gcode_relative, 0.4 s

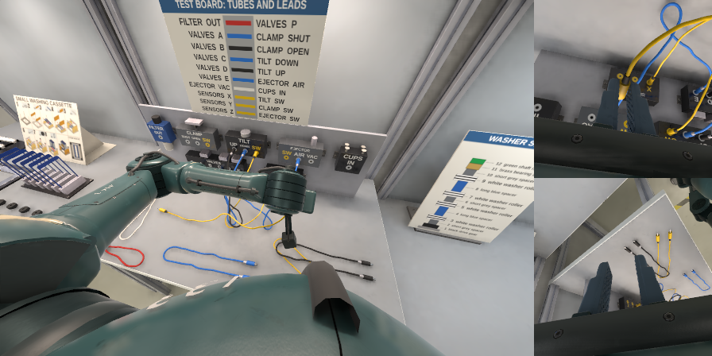R 261 -437 281, 19 34 -92, -88 47 -1, 28. L 413 38 202, 57 -1 -82, 0 100 -1, 11. Base. Head 15 45. Camera 108 21 591, 68 18 -71, 26 -97 0

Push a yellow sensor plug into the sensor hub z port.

T2 G91 G1 X48.1 Y-1.8 Z-80.6 A0.2 B-0.5 C0.0 S0.5
